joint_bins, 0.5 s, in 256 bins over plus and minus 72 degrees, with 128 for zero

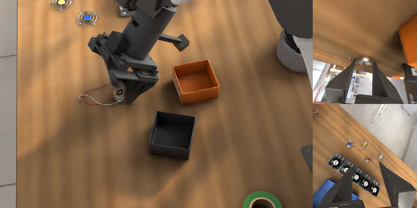R joints -24 -47 149 41 71 115, 307 -306 130, 66 7 -75, 57 -69 44, 75. L joints 53 26 100 38 126 65, 362 8 14, 60 17 -78, -29 96 -1, 48. Camera 433 602 752, -13 -59 -80, -97 25 -2

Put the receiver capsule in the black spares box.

128 128 128 128 128 128 255 128 128 128 128 129 128 117
